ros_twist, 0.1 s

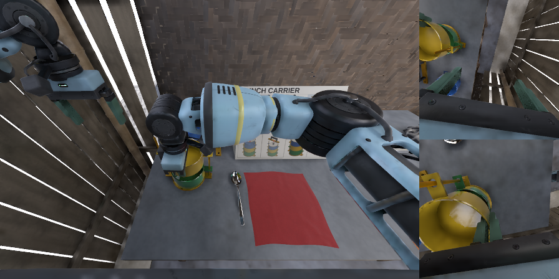R 429 85 925, 0 0 -100, -100 2 0, 5. L 503 301 1069, 0 -1 -100, 0 100 -1, 110. Base. Head 0 46. Camera 198 0 1304, 70 0 -72, 0 -100 0

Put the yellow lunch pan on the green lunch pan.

right_twist: {linear: {x: -0.002, y: -0.004, z: -0.062}, angular: {x: 0.00, y: 0.00, z: 0.00}}
right_gripper: {position: 0.000}
left_twist: {linear: {x: 0.000, y: 0.000, z: 0.000}, angular: {x: 0.00, y: 0.00, z: 0.00}}
left_gripper: {position: 0.110}
cmd_vel: {linear: {x: 0.000, y: 0.000}, angular: {z: 0.00}}
head: {pan: 0.00, tilt: 0.00}
